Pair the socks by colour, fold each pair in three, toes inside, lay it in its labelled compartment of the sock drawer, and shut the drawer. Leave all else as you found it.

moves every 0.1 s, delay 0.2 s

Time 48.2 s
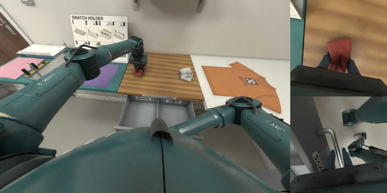C552 R512636276502599512488512402031e583575292 L490612397505597524598500480036e449547320

L500501500500500500490
L500501500500500500490
L500501500500500500490
R500498500 L500501501500500500491
R500489500499500500500
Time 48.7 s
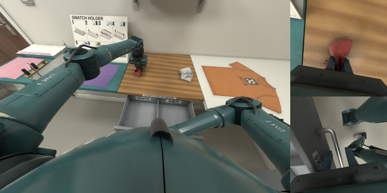C552 R512636277502599512487512402040e583575292 L490612396505597524598500480016e449547320

R500477500498500500500 L500499499
R501466501497500501500 L500491495499500500500
R503459502496500501500 L499481491497500500500
R507458508496500500500 L498473488496500500507
R509461513496500500500 L498471486496500501500
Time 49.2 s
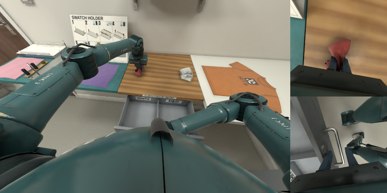C552 R513623277500600508487508401040e585569294 L490608395505597522598500480012e446545320

R509471514497500500500 L499475487497500501500
R508481512498500500500 L499480490497500500500
R505490508 L499488494498500500500
hold
hold
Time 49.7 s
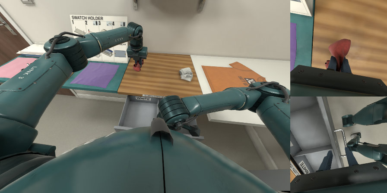C552 R517609283500600503487503401040e590560295 L489596389504598517598500480012e440539321

hold
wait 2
R512496506500496500540 L509500488
R526491513500492499540 L518500475499501500500
R537487519501489499540 L523499466
R543486521501487499540 L525499462499501500500
